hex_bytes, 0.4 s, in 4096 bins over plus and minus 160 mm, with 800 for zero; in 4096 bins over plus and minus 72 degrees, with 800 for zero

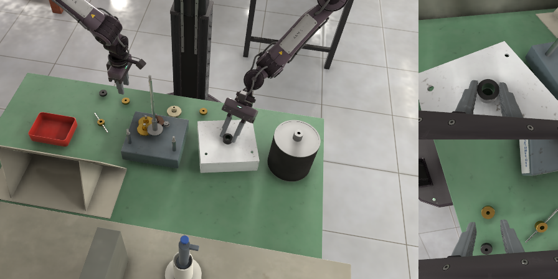R -273 1173 1114, 0 100 0, -26 0 -97, 38. L 110 1166 887, -38 64 -67, -87 -1 49, 33. Base. Camera 2025, 3 80 60, 100 -4 0

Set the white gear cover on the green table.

804801800800800800A7F7357F98AC800800800FFF800800800
